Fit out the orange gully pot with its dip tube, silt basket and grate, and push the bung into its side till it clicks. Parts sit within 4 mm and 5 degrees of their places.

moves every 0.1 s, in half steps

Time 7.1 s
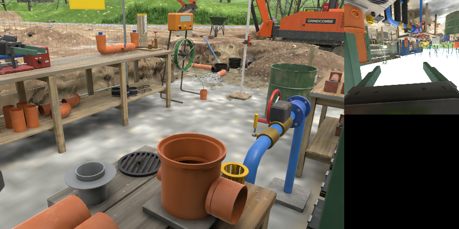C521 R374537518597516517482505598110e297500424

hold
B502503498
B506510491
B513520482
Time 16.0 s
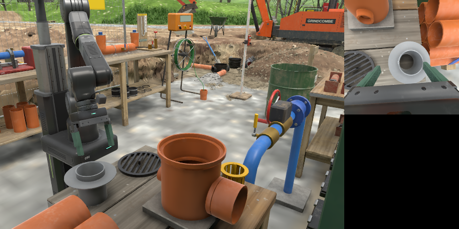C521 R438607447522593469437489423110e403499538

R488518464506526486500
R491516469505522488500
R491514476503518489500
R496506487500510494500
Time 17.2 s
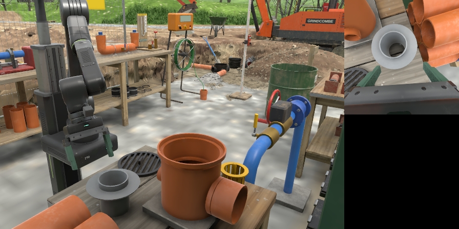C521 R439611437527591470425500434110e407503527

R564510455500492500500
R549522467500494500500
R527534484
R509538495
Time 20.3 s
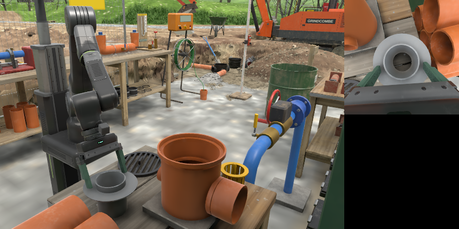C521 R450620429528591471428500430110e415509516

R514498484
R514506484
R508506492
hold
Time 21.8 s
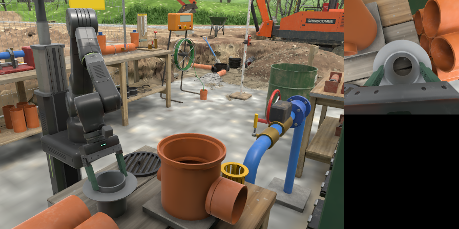C521 R453621425528592471429500430088e416511514

R501472502
R501440502
R503410503499500498500
R507394502
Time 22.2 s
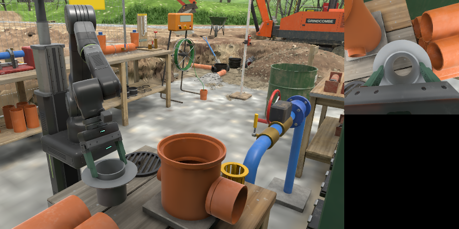C521 R453607425529591471428501430088e414508518

R509386502
R511384503
R513384503500500500500
R518386503
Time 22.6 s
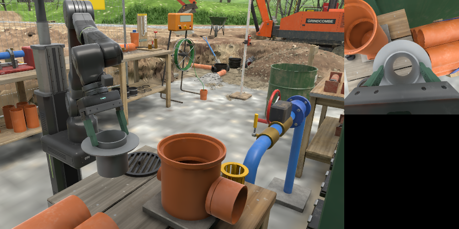C521 R456583425528592472428501430088e410504526

R532392503500500500500
R549400505
R572420505501500502500
R591442506
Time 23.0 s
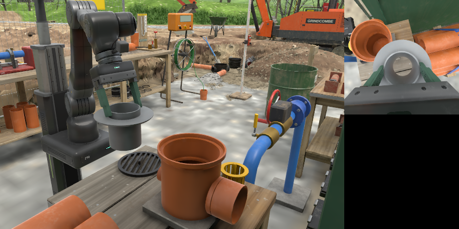C521 R469563426527592472428500430088e413504527

R605468504501500502500
R609486505
R612504506500502500500
R610514506499502498500
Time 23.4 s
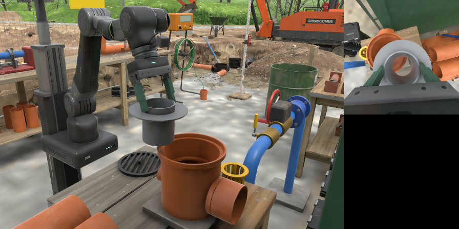C521 R493562427526593473427500431088e426510522

R604524506497502497500
R593536505497502497500
R574554504
R553572504499502498500
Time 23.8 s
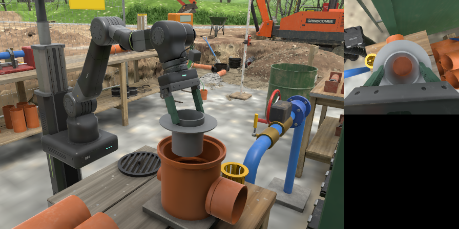C521 R511572427527592471427500432088e438518518

R528582503
R509582502
R499570502
R497552503
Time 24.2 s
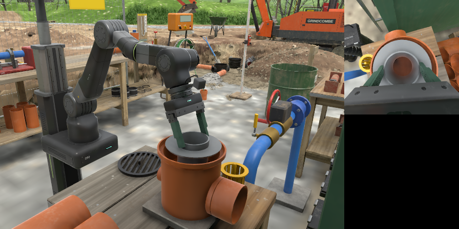C521 R514589427527592471426500432088e441520517

R497526503498500499500
hold
hold
hold
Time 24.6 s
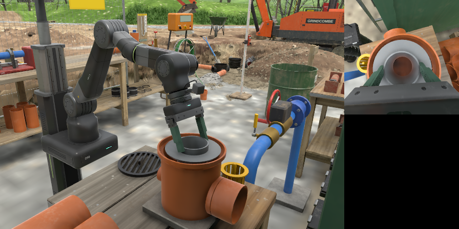C521 R514591427528591470426500432088e441520517

R494498500
R490498501
R492500500
R496504501
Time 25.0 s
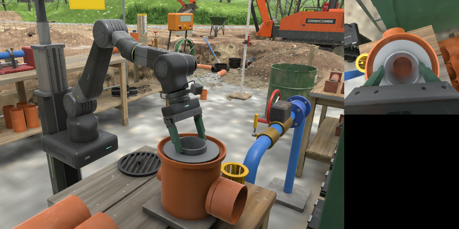C521 R513592427528591470426500432088e441520517

R501510502
R501512502
R499518502
R497526503
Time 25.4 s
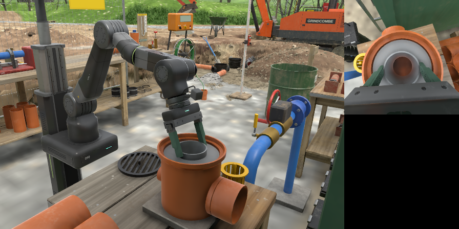C521 R513596427528591470426500432088e441520516

R499536502
R498542501
R498542501
R499534502
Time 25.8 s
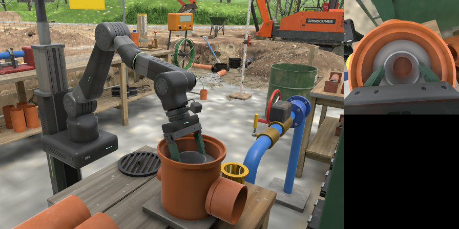C521 R513605427528591470426500432088e443522515

R499524502
R499516502500500500512
hold
R499500502
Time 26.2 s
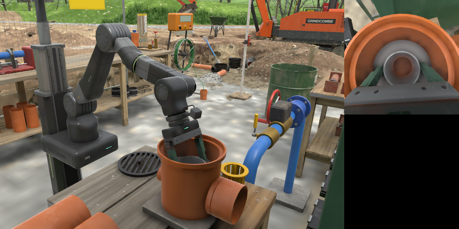C521 R513608427527591470426500432100e444523514

hold
hold
hold
R498472501
R501444502
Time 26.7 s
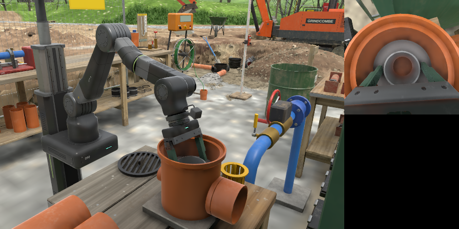C521 R513607427527591470426500432100e443523515

R504416505
R513404511500500500489
R536412525498498499500
R559430541498496499471
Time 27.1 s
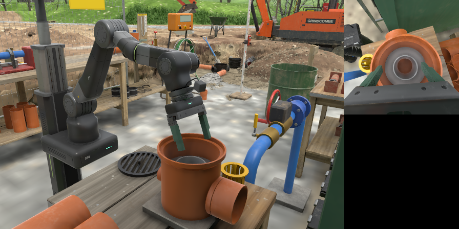C521 R516588429528591470427500432095e442520518

R579456552498496499500
R589478558498498499481
R592496561497498497500
R590506562497496497485
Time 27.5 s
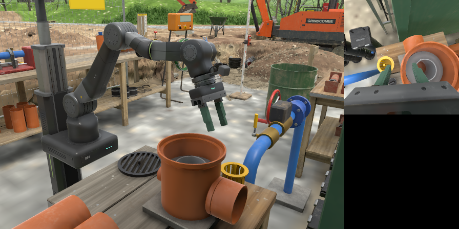C521 R535583441530590469428499431054e450523523

R585524557497498497500
R577546551496498495495
R556572536496498495500
R531590520496498495500
